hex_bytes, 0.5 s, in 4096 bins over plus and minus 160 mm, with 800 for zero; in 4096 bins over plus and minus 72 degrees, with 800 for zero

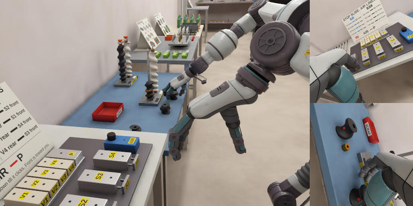R 99 625 1547, -18 86 48, -94 -1 -33, 68, tips 21 13 153, 34 102 155, 9 103 155. L 108 335 505, 0 100 0, 100 0 0, 119, tips 22 14 152, 30 -130 154, 6 -130 154. Base. Camera 664, -1 40 92, 100 4 0

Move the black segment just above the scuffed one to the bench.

88FAF64148108058066C1800800800800800800800800800800800800800800800000800800800800800800800800800800800800
